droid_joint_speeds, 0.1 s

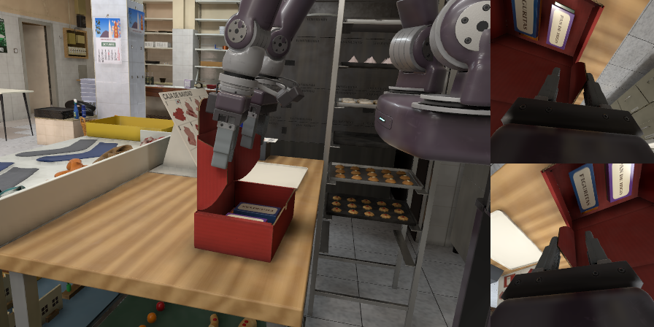R joints -25 15 42 93 -15 23 52, 421 -46 185, 16 -4 -99, 23 97 0, 48. L joints -8 26 19 113 -11 13 25, 434 147 185, 16 2 -99, -11 99 0, 46. Torso joints 811. Base. Camera 237 790 347, 22 -94 -25, -97 -24 4

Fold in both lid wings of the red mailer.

[0.01, -0.01, -0.01, 0.03, 0.02, -0.01, -0.12, 0.42, 0.00, 0.00, 0.00, 0.00, 0.01, 0.00, -0.04, 0.49, 0.000, 0.000, 0.000, 0.00]
